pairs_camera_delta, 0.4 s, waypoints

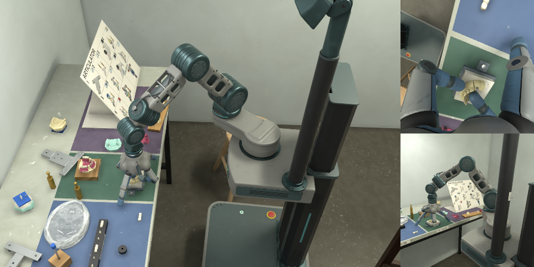R -227 172 1533, -2 69 72, -90 -32 29, 18, tips 0 -19 128, 116 0 145, 0 18 128, -116 0 145. Base. Camera 1221, 2 -71 -70

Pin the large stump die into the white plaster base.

position x=+1 y=-18 z=-12 rotation rx=-0.3 ry=-0.4 rz=+1.1 grip=+1 thumb thumb_x=+0 thumb_y=+1 thumb_z=+0 index index_x=+7 index_y=+0 index_z=-6 middle middle_x=+0 middle_y=+0 middle_z=+0 ring ring_x=-7 ring_y=+0 ring_z=-6 | base forward=+0 left=+0 turn_left=+0.0
